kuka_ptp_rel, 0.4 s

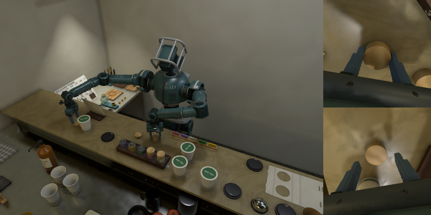R joints 107 57 -117 47 -75 88 -122, 515 -563 63, -1 0 -100, -94 -33 1, 66. L joints 105 24 -108 110 -80 75 -68, 390 56 22, -1 1 -100, 50 -87 -1, 48. Torso joints 503. Base. Camera 1340 615 1063, -72 -38 -58, -46 89 -2

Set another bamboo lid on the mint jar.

R: PTP_REL {A1 -0.01, A2 -0.18, A3 0.01, A4 -0.29, A5 0.04, A6 0.12, A7 -0.10}
L: PTP_REL {A1 5.50, A2 -2.43, A3 2.75, A4 -9.23, A5 5.29, A6 6.23, A7 -6.87}
L: GRIP(39.6)
SET_torso({t1 -1.0})
